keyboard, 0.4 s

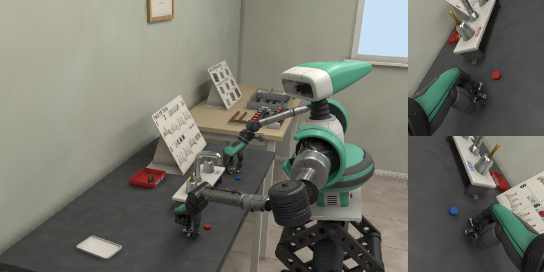R 149 797 1834, 0 100 0, -90 0 -45, 21, tips 15 22 124, 15 72 126, 7 44 74, -10 41 66, -21 39 59. L -25 797 1302, 0 100 0, 41 0 -91, 22, tips 15 -21 125, 15 -72 126, 6 -44 75, -10 -40 66, -21 -39 60. Base. Camera 812, 1 33 94, 100 -2 0

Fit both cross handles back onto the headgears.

R> a1 r2 x8 thumb 0 6 0 index -1 -6 0 L> r2 x8 thumb 0 -6 0 index 0 7 0
